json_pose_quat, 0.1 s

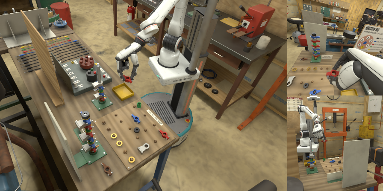R 497 311 286, 5 39 -92, 99 -14 -1, 12, tips 21 42 176, 22 88 178, 10 64 89, -14 60 79, -31 59 72. Base. Camera 755 1105 983, -30 -64 -71, -93 35 8
{"arm": {"position": [0.497, 0.311, 0.286], "rotation": [0.133, -0.741, -0.642, -0.149], "gripper": 0.012, "thumb": [0.021, 0.042, 0.176], "index": [0.022, 0.088, 0.178], "middle": [0.010, 0.064, 0.089], "ring": [-0.014, 0.060, 0.079], "little": [-0.031, 0.059, 0.072]}, "base": [0.000, 0.000, 0.000]}

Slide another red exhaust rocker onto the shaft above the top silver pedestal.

{"arm": {"position": [0.531, 0.281, 0.316], "rotation": [0.129, -0.741, -0.642, -0.149], "gripper": 0.000, "thumb": [0.022, 0.054, 0.173], "index": [0.024, 0.075, 0.175], "ring": [-0.014, 0.061, 0.079], "little": [-0.030, 0.059, 0.073]}}
